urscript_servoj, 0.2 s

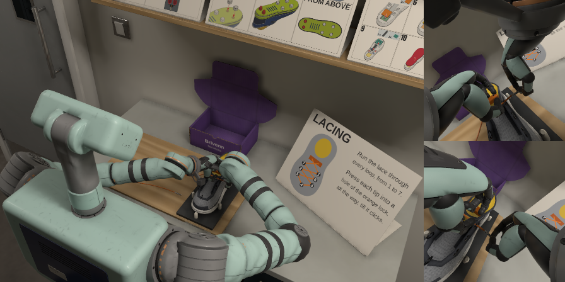R joints 52 35 -55 95 62 -84 95, 515 -63 108, -10 24 -97, 99 -3 -11, 0, tips 15 33 90, 16 44 91, 5 38 53. L joints 41 21 -50 99 23 -73 89, 521 -15 129, 29 -30 -91, -94 7 -32, 3, tips 15 -28 91, 15 -51 92, 5 -36 62. Torso joints 359. Base. Camera -366 -492 1150, 66 37 -65, 49 -87 0
servoj([0.9139, 0.6047, -0.9670, 1.6528, 1.0793, -1.4593, 1.6650]) # right
rq_move(255) # right
set_thumb([0.015, 0.033, 0.090]) # right
set_index([0.016, 0.044, 0.091]) # right
set_middle([0.005, 0.038, 0.053]) # right
servoj([0.7088, 0.3708, -0.8668, 1.7235, 0.3985, -1.2749, 1.5472]) # left
rq_move(245) # left
set_thumb([0.015, -0.028, 0.091]) # left
set_index([0.015, -0.051, 0.092]) # left
set_middle([0.005, -0.036, 0.062]) # left
set_torso([0.359])
set_base([0.000, 0.000, 0.0000])

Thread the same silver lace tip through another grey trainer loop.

servoj([0.9690, 0.6306, -0.9559, 1.6397, 1.1997, -1.5497, 1.6537]) # right
set_thumb([0.015, 0.037, 0.088]) # right
set_index([0.017, 0.039, 0.088]) # right
set_middle([0.005, 0.037, 0.054]) # right
servoj([0.7183, 0.3458, -0.8429, 1.7143, 0.4201, -1.2650, 1.5717]) # left
set_index([0.015, -0.051, 0.091]) # left
set_middle([0.005, -0.037, 0.062]) # left
set_base([0.000, 0.000, 0.0001])
